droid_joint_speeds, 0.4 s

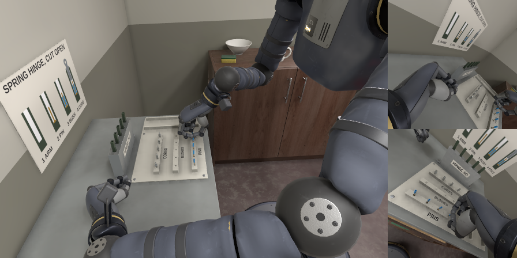R joints 8 19 -46 120 -10 -87 51, 414 -68 23, 1 1 -100, 100 -3 1, 0, tips 17 39 104, 20 51 105, 7 44 72, -10 40 64, -22 39 58. L joints 44 30 -51 45 135 -63 -26, 591 139 68, -37 -86 -34, -92 40 0, 0, tips 14 -39 123, 22 -48 125, 4 -49 125, -12 -51 122, -28 -53 110. Torso joints 790. Base. Camera 436 547 499, -4 -81 -58, -100 7 -3

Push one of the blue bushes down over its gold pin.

[0.03, 0.02, -0.03, -0.02, 0.02, 0.02, 0.04, 1.00, 0.000, 0.000, 0.000, 0.000, 0.000, 0.000, 0.000, 0.000, 0.000, 0.000, 0.000, 0.000, 0.000, 0.000, 0.000, 0.00, 0.00, 0.00, 0.00, 0.00, 0.00, 0.00, 1.00, 0.000, 0.000, 0.000, 0.000, 0.000, 0.000, 0.000, 0.000, 0.000, 0.000, 0.000, 0.000, 0.000, 0.000, 0.000, -0.001, 0.000, 0.000, 0.000]
